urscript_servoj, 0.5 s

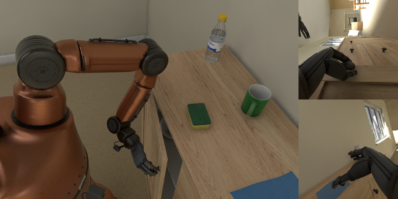R joints -12 41 -6 132 -17 -79 55, 519 0 1095, 51 84 -19, 84 -44 33, 81, tips 13 -10 103, 18 89 104, 3 90 105, -11 90 102. L joints 53 82 -10 114 -70 -82 -74, 340 245 703, 76 11 -64, -46 79 -41, 23, tips 12 -21 104, 14 -57 105, 3 -56 106, -11 -50 102. Torso joints 150. Camera 502 -141 1548, -30 61 -74, 88 47 3
servoj([-0.2048, 0.7167, -0.0961, 2.3117, -0.2913, -1.3839, 0.9607]) # right
rq_move(0) # right
set_thumb([0.013, -0.010, 0.103]) # right
set_index([0.018, 0.089, 0.104]) # right
set_middle([0.003, 0.090, 0.105]) # right
set_ring([-0.011, 0.090, 0.102]) # right
servoj([0.9178, 1.4276, -0.1755, 1.9877, -1.2157, -1.4380, -1.2881]) # left
rq_move(183) # left
set_thumb([0.012, -0.021, 0.104]) # left
set_index([0.014, -0.057, 0.105]) # left
set_middle([0.003, -0.056, 0.106]) # left
set_ring([-0.011, -0.050, 0.102]) # left
set_torso([0.150])

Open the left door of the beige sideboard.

servoj([-0.2055, 0.7175, -0.0956, 2.3118, -0.2902, -1.3850, 0.9598]) # right
servoj([0.9432, 1.5011, -0.3409, 2.0628, -1.4807, -1.4846, -1.4431]) # left
rq_move(231) # left
set_thumb([0.016, -0.054, 0.090]) # left
set_index([0.017, -0.034, 0.097]) # left
set_middle([0.004, -0.044, 0.101]) # left
set_ring([-0.011, -0.049, 0.102]) # left
